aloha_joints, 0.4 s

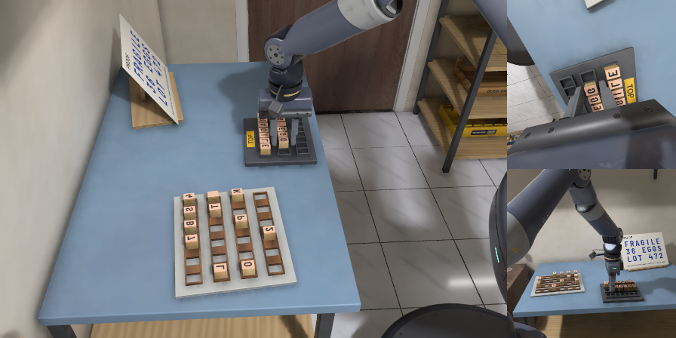R joints 18 63 65 0 53 53, 590 -172 42, -1 1 -100, 95 32 0, 31. Torso joints 549. Camera 406 643 698, 22 -71 -67, -96 -29 -1
[0.315, 1.101, 1.130, 0.005, 0.918, 0.922, 0.28, 0.549]

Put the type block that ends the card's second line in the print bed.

[0.260, 1.068, 1.112, 0.005, 0.967, 0.969, 0.28, 0.549]
